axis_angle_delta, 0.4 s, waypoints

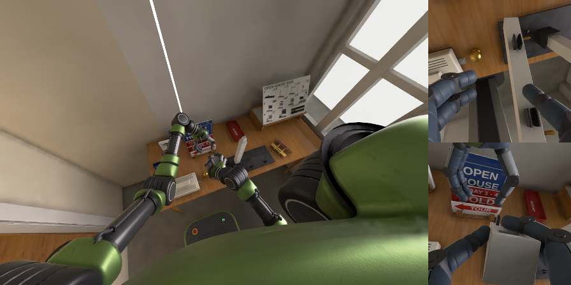R 413 -139 1029, 80 -19 -57, 3 -94 35, 17, tips 0 -17 144, 12 11 145, -12 23 146. L 517 -122 970, -30 -16 -94, -25 -94 24, 53, tips 0 36 145, 12 -34 146, -12 -34 146. Base. Camera 98 -24 1723, 50 -18 -85, -34 -94 0

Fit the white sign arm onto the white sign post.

right position: 0.0 0.0 0.1; rotation: -0.12 -0.95 0.30 0.1; gripper: 0.2; thumb: 0.0 2.1 -0.9; index: 0.0 -0.1 -0.1; middle: 0.0 -3.3 -1.6
left position: -1.8 -3.8 1.4; rotation: 0.61 0.75 0.26 15.6; gripper: 5.3; thumb: 0.0 0.0 0.0; index: 0.0 0.0 0.0; middle: 0.0 0.0 0.0
base: 0.0 0.0 0.0
